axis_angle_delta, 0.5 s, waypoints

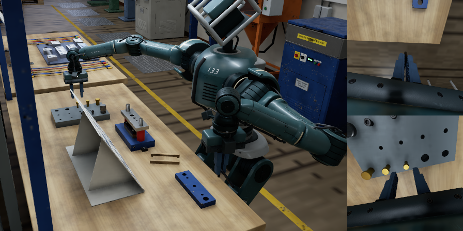R 482 -613 97, 0 0 -100, 100 -1 0, 34. L 287 400 239, -1 -1 -100, -99 16 0, 5. Base. Camera 789 1099 809, -40 -81 -43, -90 43 4

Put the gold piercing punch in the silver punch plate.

right position: 0.4 0.5 -2.9; rotation: 0.06 0.03 1.00 0.5
left position: 0.0 0.0 0.0; gripper: 0.0
